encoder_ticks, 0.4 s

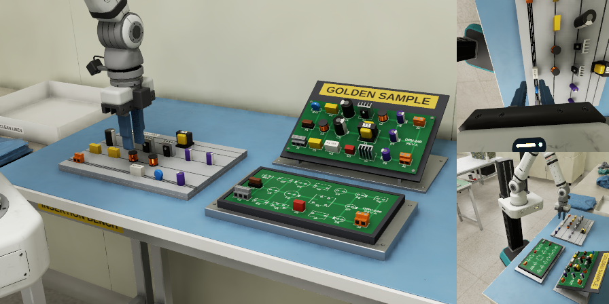R joints -23 27 126 -1 28 -91, 443 163 96, 0 -1 -100, 91 41 -1, 25. Torso joints 569. Base. Camera -53 -915 553, 51 76 -39, 82 -57 -5
1783,2351,3480,2041,2365,1017,25,569,0,0,2048

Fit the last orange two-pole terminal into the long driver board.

1630,2367,3453,2052,2375,1160,25,569,0,0,2048
